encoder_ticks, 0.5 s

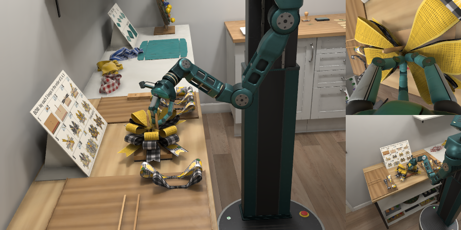R joints 97 20 106 55 -76 136, 177 -498 958, 41 -34 -85, -66 54 -53, 3, tips 0 -4 148, 11 6 152, -11 6 152. Torso joints 664. Base. Camera 1574 -379 1633, -90 -3 -42, 0 100 -7
3146,2280,3250,2676,1180,3591,3,0,-4,148,11,6,152,-11,6,152,664,0,0,2048

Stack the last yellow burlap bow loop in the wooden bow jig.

3145,2280,3249,2676,1182,3590,18,0,-16,152,14,8,152,-16,9,153,664,0,0,2048
